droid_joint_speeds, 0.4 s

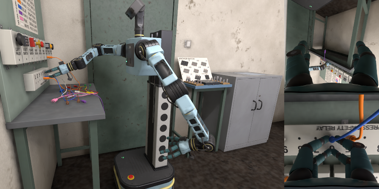R joints 95 48 -114 111 8 -60 12, 636 -179 959, 94 -1 -34, 1 100 1, 8, tips 19 -11 130, 19 14 131, -19 4 128, -19 -6 128. L joints -14 50 -118 43 66 98 -97, 3 365 605, 64 -67 -39, 68 72 -13, 112, tips 19 66 131, 19 -66 131, -19 -66 131, -19 66 131. Torso joints 641. Base. Camera 420 1070 1101, -34 -91 -24, -94 34 2

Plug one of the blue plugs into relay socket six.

[0.00, -0.01, 0.00, -0.02, 0.01, 0.01, 0.00, 0.86, 0.001, -0.062, 0.026, 0.000, 0.089, 0.046, 0.000, 0.065, 0.035, 0.000, -0.064, 0.035, 0.00, 0.00, 0.00, 0.00, 0.00, 0.00, 0.00, 0.00, 0.000, 0.000, 0.000, 0.000, 0.000, 0.000, 0.000, 0.000, 0.000, 0.000, 0.000, 0.000, 0.000, -0.001, 0.000, -0.001]
